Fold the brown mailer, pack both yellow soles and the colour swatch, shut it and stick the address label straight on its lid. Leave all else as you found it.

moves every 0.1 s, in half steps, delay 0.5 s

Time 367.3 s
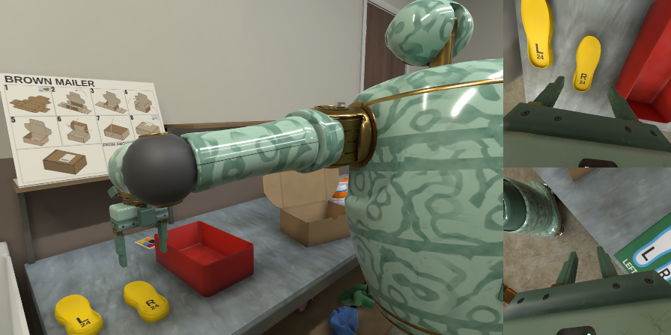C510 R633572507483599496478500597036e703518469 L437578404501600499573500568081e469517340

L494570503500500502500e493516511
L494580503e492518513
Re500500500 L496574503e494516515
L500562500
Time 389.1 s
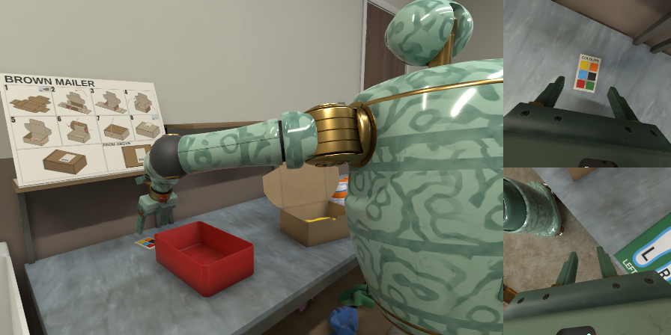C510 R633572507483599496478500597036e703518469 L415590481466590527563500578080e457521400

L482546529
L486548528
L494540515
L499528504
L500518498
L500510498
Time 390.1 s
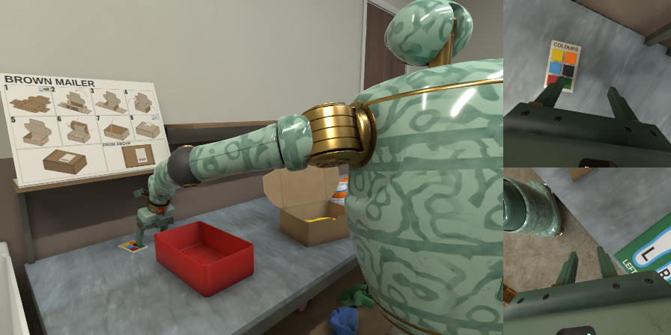C510 R634572507483599496478500597036e703518469 L412604486468591525562500578080e462528413

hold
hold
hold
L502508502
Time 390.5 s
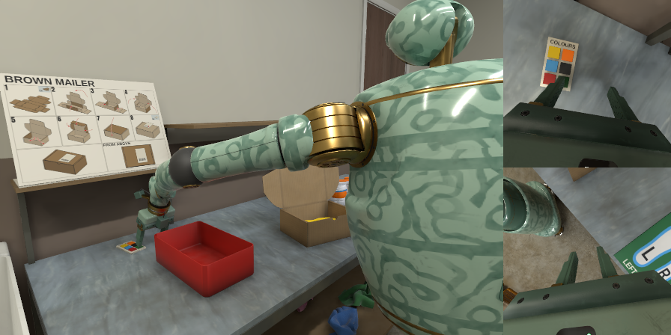C510 R634572507483599496478500597036e703518469 L411604486468591525562501578072e463529413

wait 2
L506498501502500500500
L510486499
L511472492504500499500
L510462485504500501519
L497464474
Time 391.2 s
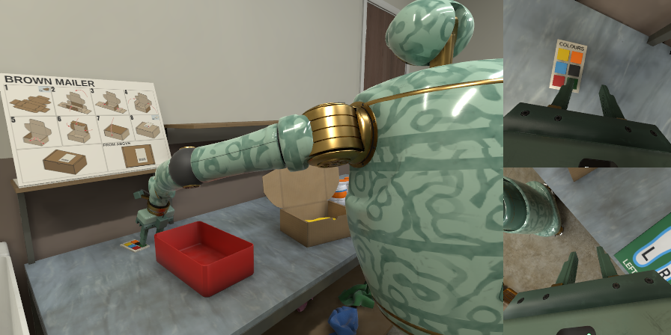C510 R634572507483599496478500597036e703518469 L411604486468591524562501578048e463529413

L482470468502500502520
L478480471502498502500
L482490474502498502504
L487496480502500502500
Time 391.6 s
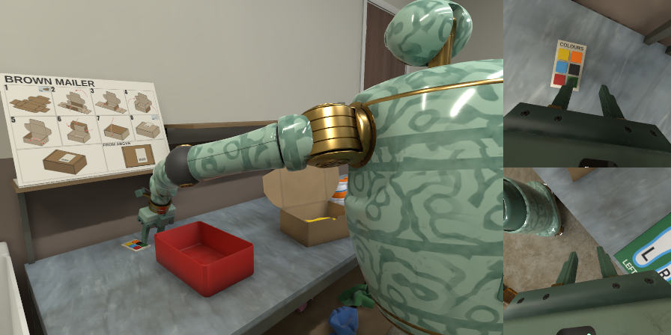C510 R634572507483599496478500597036e703518469 L413599484467591526562500578055e460525408

L492496485502500502500
L495498493
hold
hold
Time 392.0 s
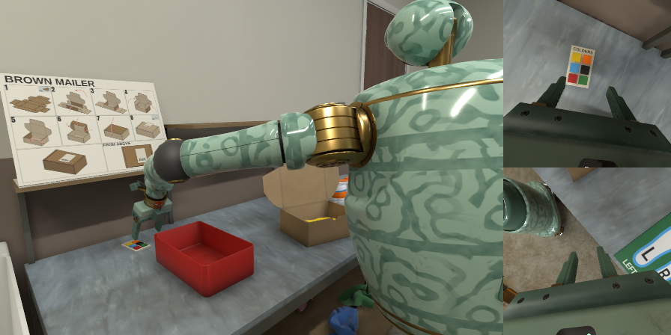C510 R633572507483599496478500597036e703518469 L409594478465590527561500579079e458523401

hold
L494506503498498498500
L491516507496498497500e508504529
L489526511496496497500
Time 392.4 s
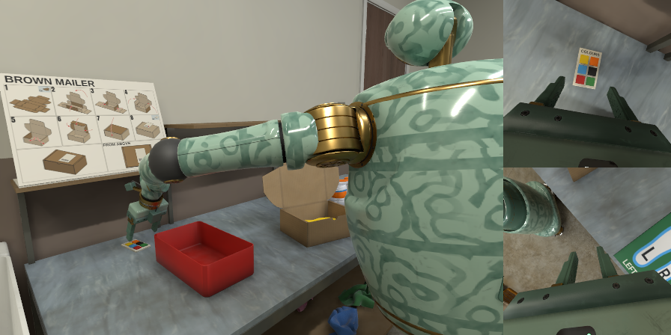C510 R633572507483599496478500597036e703518469 L408594476464589528561500579079e457522399

L489526511497496496500
L494528503
L498526500
L500522500
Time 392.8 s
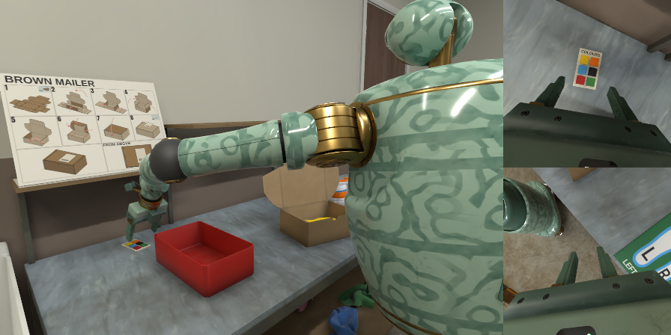C510 R633572507483599496478500597036e703518469 L407596477465590526561500580079e458523402

L502518500
L500510498
L500502498
hold
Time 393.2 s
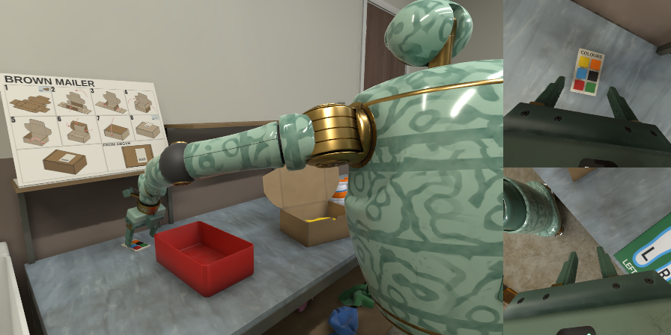C510 R633572507483599496478500597036e703518469 L406601479467591525559500581079e460526408

L500498500500500500467
hold
hold
hold
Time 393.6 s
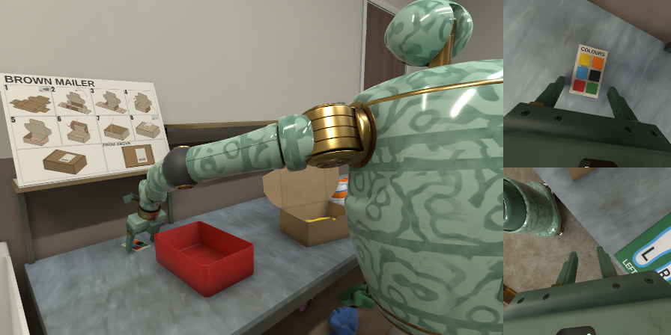C510 R633572507483599496478500597036e703518469 L406605479467591525559500581079e461528409

hold
hold
L500500500500500500504
L501496496
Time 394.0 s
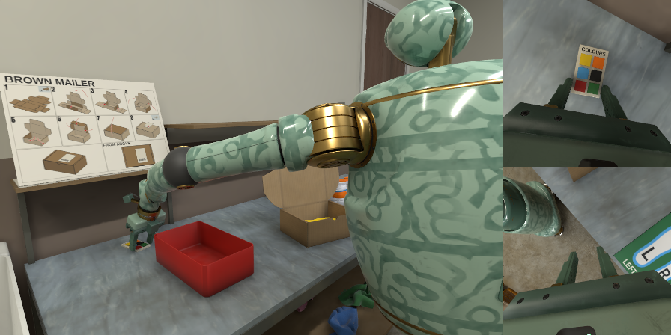C510 R633572507483599496478500597036e703518469 L406605479467591525559500581054e461528409

L504474481
L505450465
L514438456500502500500
L525436460500506498500
L551440477500516498500
L582448497500530498500
L615452517500546500500
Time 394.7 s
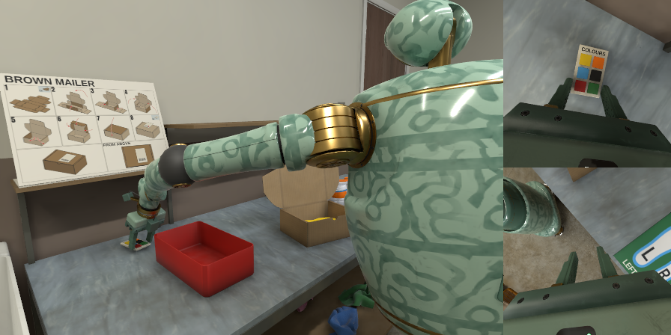C510 R633572507483599496478500597036e703518469 L406600475466591524559500581054e458524402

L639454530500558500500
L659460539500568498500
L667464542500574498500
L667472540500576498500e501498520
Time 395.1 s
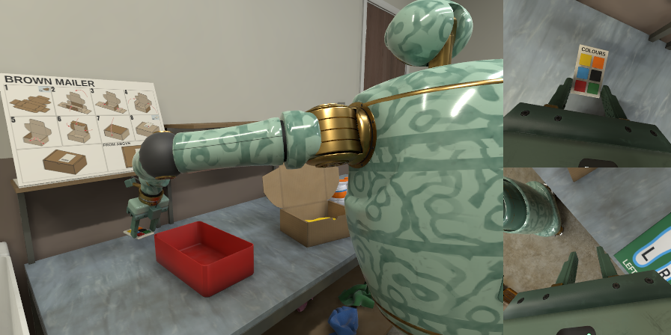C510 R633572507483599496478500597036e703518469 L420586470471591530572500570054e455517388

L664478537500576500500e501496536
L653488528500574500500e504504542
L644494517500572498500e503506540
L648500509500576498500e506510548
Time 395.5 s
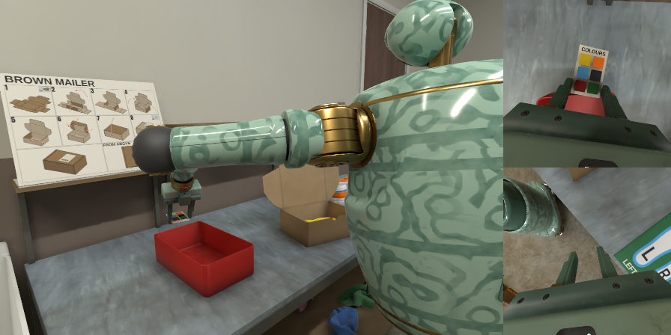C510 R633572507483599496478500597036e703518469 L453578479489591540596500526054e455515385

L652502502500582500500e510514557
L645502499500580500500
L631504497500572498500
L600504495500556498500
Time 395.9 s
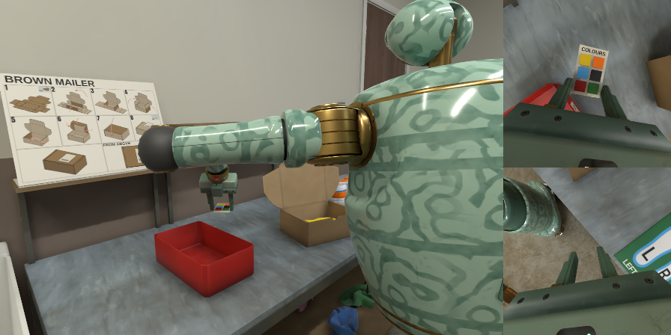C510 R633572507483599496478500597036e703518469 L481576484508591540598500480054e455516393

L566502495502538500500
L532498498502518500500
L510498499500506498500
hold
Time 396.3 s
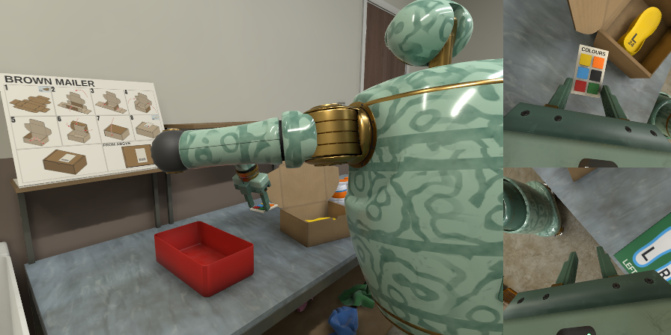C510 R634572507483599496478500597036e703518469 L511577484529591529571500429054e458519406

hold
hold
L502498500 B501499502
L504498501500502500500 B501497505
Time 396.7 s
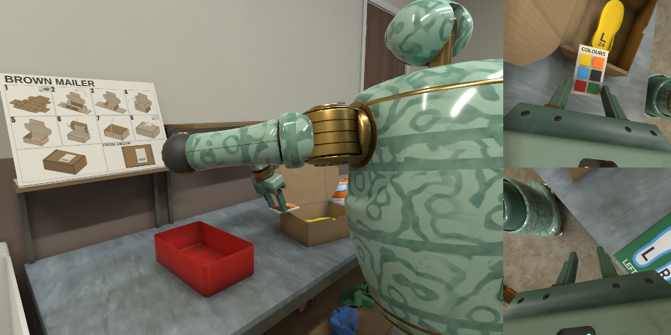C510 R633572507483599496478500597036e703518469 L520577483534591523557500418054e460520411

L506500503500504500500 B502496508
L508500503500504500500 B503494511
L508498503500506500500 B504493514
L511498505500508500500 B505491517
L511498505500508502500 B506490519
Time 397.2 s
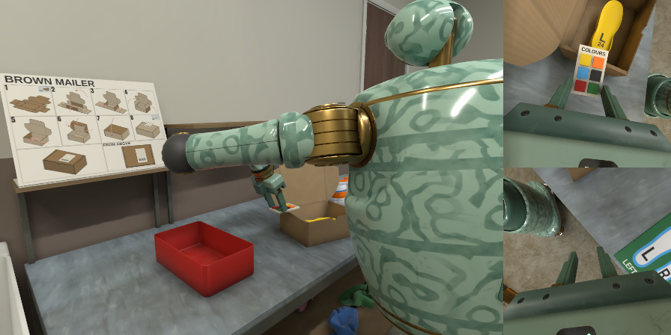C510 R633572507483599496477500597036e703518470 L520577483534591524557500418054e461520411

L513500504500508502500 B506489520
L513500506502508500500 B507489521
L513498504502508500500 B507489522
L513498506500508500500 B507489523
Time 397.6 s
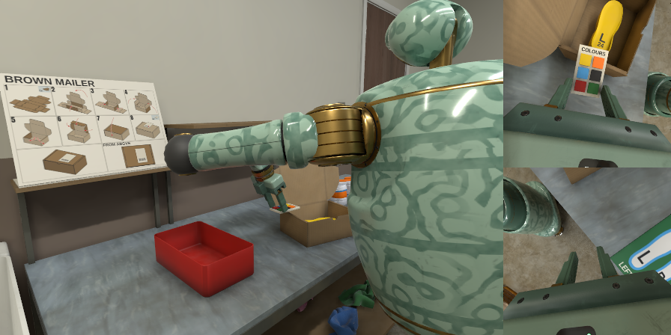C510 R631572510484599495474500596036e702518477 L520577483535591523557499418054e463521410

L515498506500508500500 B506488522
L515498504500508500500 B506489521
L513500504500508500500 B506490519
L509500505500508500500 B506491518
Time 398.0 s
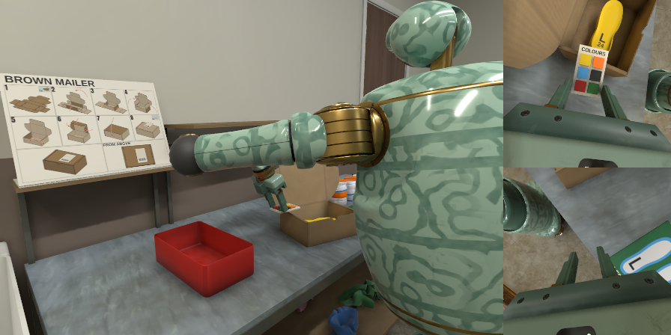C510 R627572516484599494468500595036e699518487 L520577484534591524557500418054e466521408

L508500503500506500500 B505491516
L508498501500506500500 B504493513
L508498501 B502495510
L504498501500502500500 B502497507
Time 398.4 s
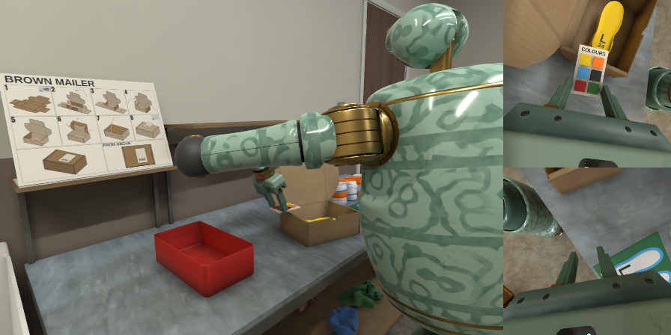C510 R622572522484599493462500592036e696518497 L521577484534591524557500418054e469522407

hold
hold
hold
L504498499
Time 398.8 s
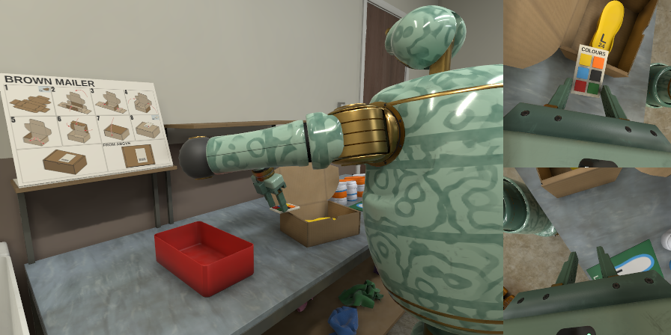C510 R618572526485599492457500590036e694518503 L521577484534591523557500418054e471522406

L521500507500502500500
L543504519500506500500
L571506531500510500500
L594508538500512500500
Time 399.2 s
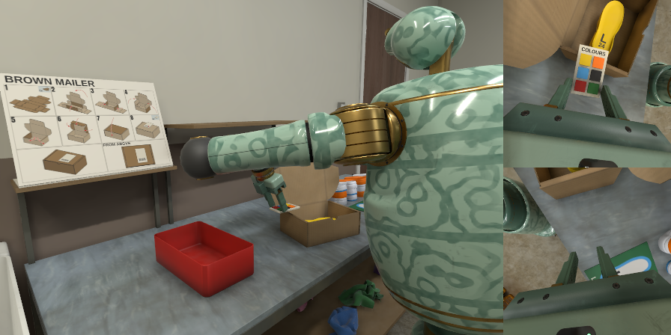C510 R617572526485599492457500590036e693518504 L520577484534591523557500418054e471522406

L605510543502512500500
L603510543502512500500
L581506534502510500500
L555502523502506500500
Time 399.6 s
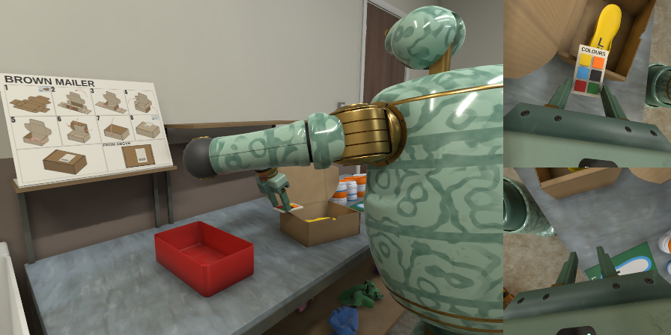C510 R617572526485599492457500590036e693518504 L529578488535591522554500416054e474523413

L528500510
L508500503
hold
L500498498500502500500
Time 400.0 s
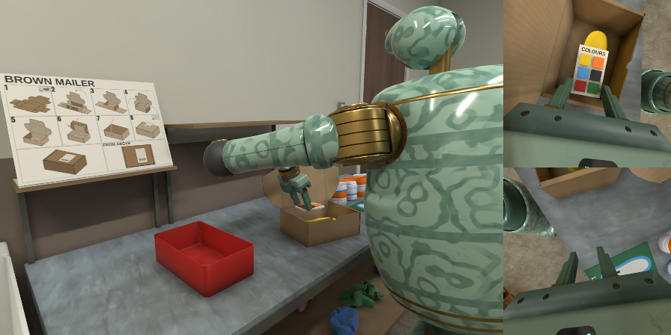C510 R617572526485599492457500590036e693518504 L550580497536591519546500411054e484526430

hold
hold
hold
hold
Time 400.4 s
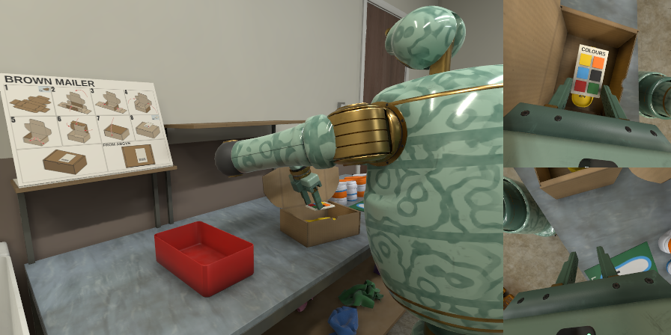C510 R617572526485599492457500590036e693518504 L553580499537591519545501411054e486527433

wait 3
L500514498
L500530498
L500542498
L500546500
L500540500
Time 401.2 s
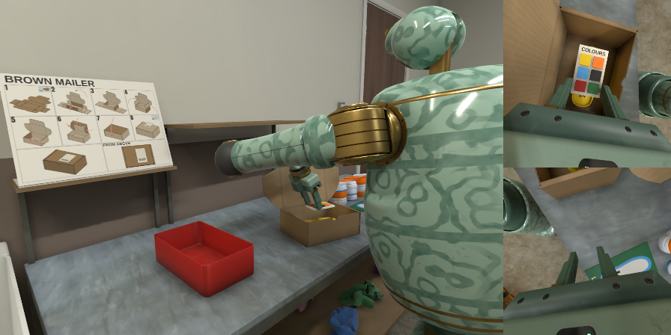C510 R617572526485599492457500590036e693518504 L553580498537591519544501410054e486527433

L500530498500500500515
L500516498
L500504500
L500500500
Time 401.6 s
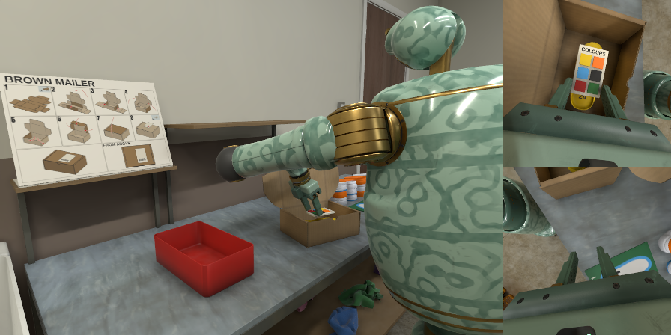C510 R617572526485599492457500590036e693518504 L553590498537591519544500410054e487532432

hold
hold
R485502510497500508500 L500482498
R467508525490500519500 L496460497
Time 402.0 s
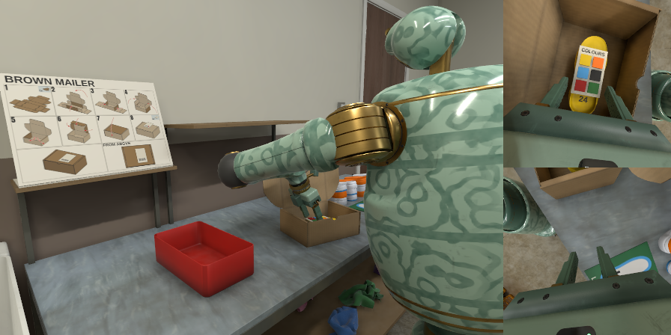C510 R617572526485599492457500590036e693518504 L553593498537591518544500410069e488534432

R445514540484500532500 L472434486502500498500
R428518552481498543500 L444422471503500492488
R419518557480498547500 L409440456511500476500
R421518557480500545500 L384468447519500461489
R437516545485500536500 L368488449517500463500
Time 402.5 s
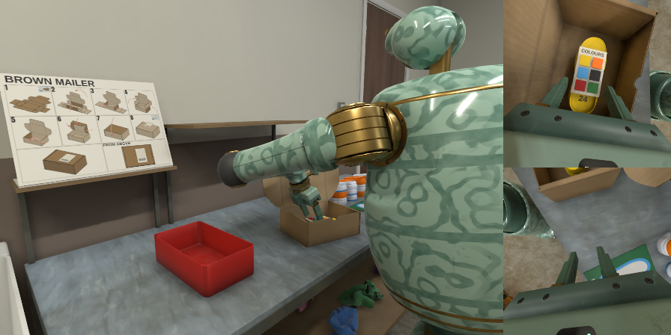C510 R612573530475596487457501590036e692520505 L552587498537591519544500410069e487532432

R458510532490500528500 L364494462513500476493
R480504517 L375498498e489494459
R493502505499502506500 L392504537e502496518
L427512560e515506552
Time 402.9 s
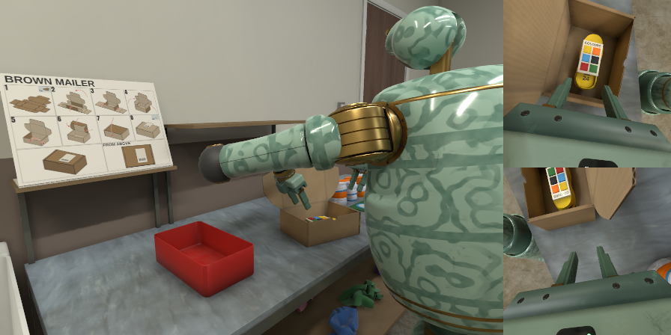C510 R598577540450583474455501589036e681529508 L535577490551582525545500411046e475530411

L462516562e520510560
L487512538
L498506514500498500497
L500500502
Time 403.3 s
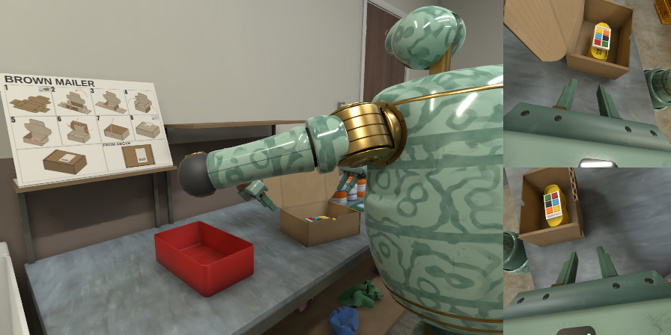C510 R592578544440574470455500589036e675534509 L509576489560574530544500410039e472530400

hold
hold
hold
hold
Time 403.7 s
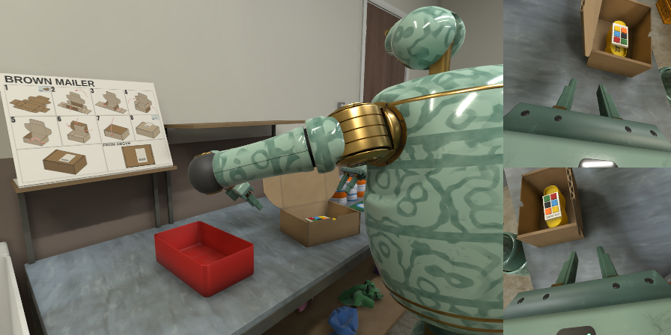C510 R592578544440574470455500589036e675534509 L503579497560574530545500410036e474531409

hold
R500496500
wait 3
R502494500 L500494500
R502482498e495496493 L500482498e508500499
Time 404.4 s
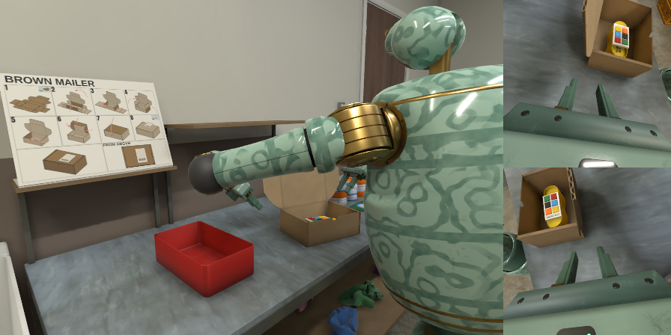C510 R592578544440574470455500590036e675534509 L504579497560574530545500411036e474531409

R500464498502500500500e488488487 L502464498e516494498
R500450498e484478486 L502450498e518484500
R502446498e486472488 L502446498500500502500e516476500
R500448498e487468490 L500450500e516472500
R500458500e487466490 L500456500e514470500
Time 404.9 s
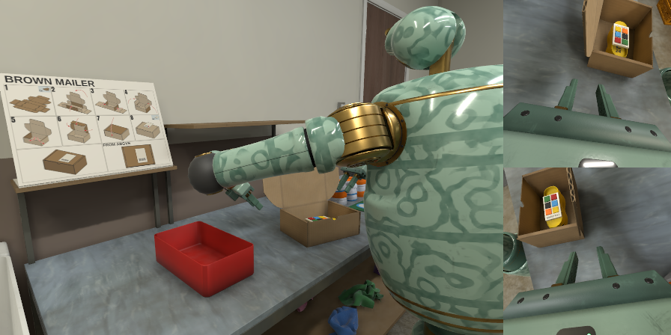C510 R592577545440574470455500589036e675533508 L503577497560574530545500411036e475531409

R500460500e485468490 L502460498e514470502
R500460498e485466490 L500460500e514468502
R500460498e485466490 L502460500e517468504
R502462500e483466490 L502462500e517470504
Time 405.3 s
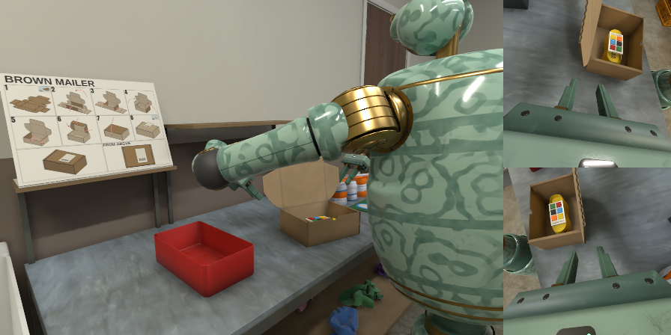C510 R592565544440574471455499589036e672527505 L503566497559574530545501411036e479526409

R500472500e480468488 L500472498e519474504
R500486500500500500500e483484492 L500486500500500498500e515488504
Le506500503
hold
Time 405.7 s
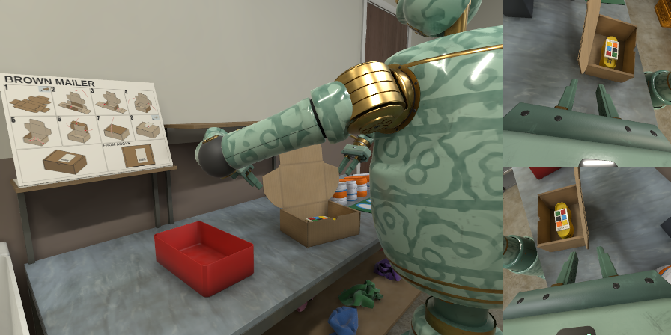C510 R592556544440574471455499589036e669520503 L504557497560574530545501411036e482519409

R500496500500500500500
hold
R500498498500500500497 L502498498500500500503
R496508497489504495500 L506500497500500502500
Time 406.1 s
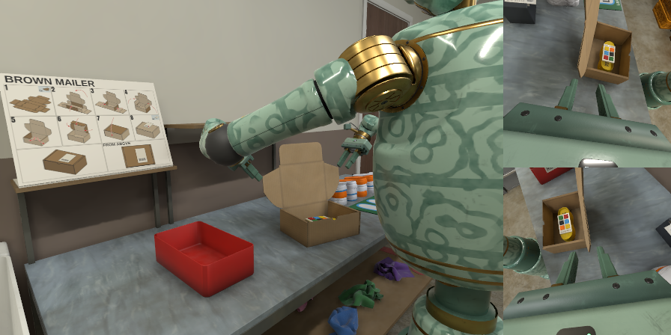C510 R592553544440574470455500589036e666516501 L504554497560574530545500410036e485516410

R489522493478508489500 L514500498502498502500
R478534487480506488500 L515500494504498503500
R469540482491502495495 L511502490509500505500
R469538480 L507500491509500505500
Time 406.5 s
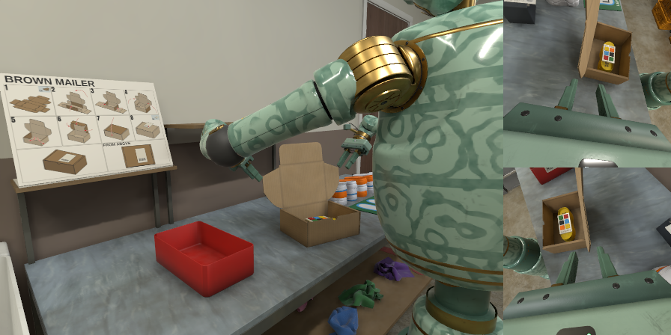C510 R592553544440574470455500589034e666516501 L504554497560574530545500411038e485516410

R475532481500500500488 L505500493
R484520488 L506502499502500500500
R496508497500502500484 L506506503
L508508503
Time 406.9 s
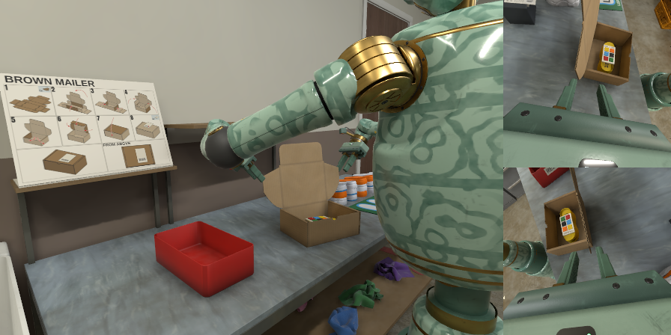C510 R588559543443574463459513590028e658517501 L506554497558575532545503411039e484518407

L508510503
R501498496506500501500 L513514506
R505498491513500504500 L515518510500500500497
R508500485519502510500 L520524512
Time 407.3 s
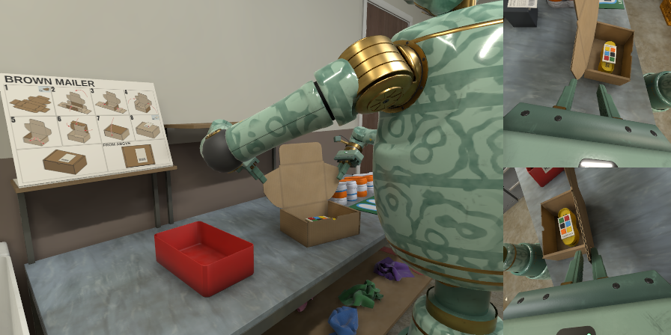C510 R584565540443574463459513590004e656519500 L507555496557574535545507411039e484519405

R510500483524502511500 L524528513500500502493
R506500483519500510500 L528530514
R498500486511498505500 L532530516502500498487
R490500489504498503500 L532520514
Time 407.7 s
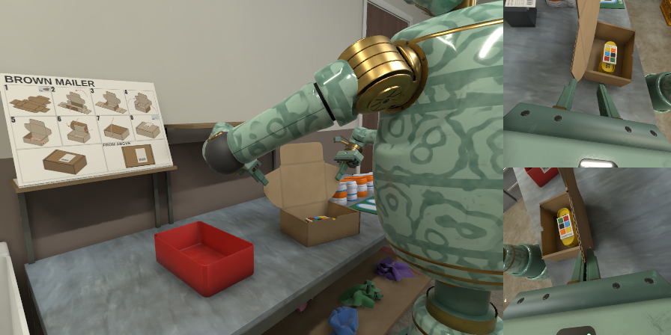C510 R584565539442574467460509591002e660521499 L510559498557574535545507411037e485521407

L527518506500504498482
R485500494500502502500 L523518503498500498500
R485500492500506502500 L525518503498494498500
R488502485498520502500 L528518496497478496500
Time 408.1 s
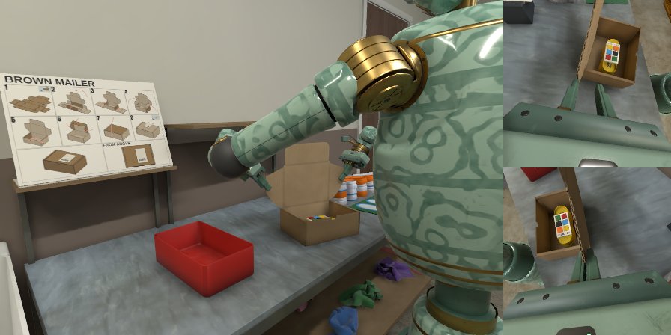C510 R587565537437574478461495592002e671525496 L512564500556575535546507412018e488523408

R491502477497540504500 L529516488499460496500
R492502467497560504500 L526508480499442496500
R492500459497574504500 L531504476499428494500
R490504455495580505500 L538504479499422492500e507530449
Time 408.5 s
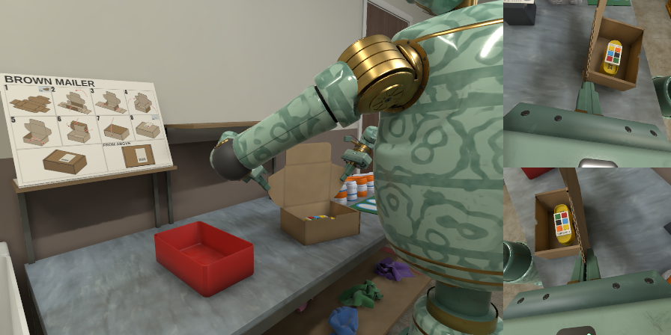C510 R587564536436575480463493593002e673526495 L513564500555574538549508413000e488524407

R484504458494580503500e507540461 L542502484501420492500
R479504464496582503500e470560460 L539500491501420494500
R475504467496582503500e436574458 L538498497501418494500
R472504471497578504500 L536498501501420496500
